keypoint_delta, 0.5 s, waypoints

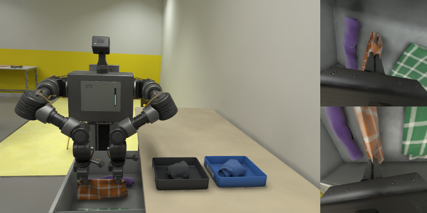R -334 646 1153, -4 94 35, 12 35 -93, 4. L -177 646 1172, -4 94 34, 12 34 -93, 3. Base. Camera 1385, 1 22 98, 100 -5 0

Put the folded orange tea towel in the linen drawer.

R507541453497490519498497512 L506542452498493522499493513 B500500500
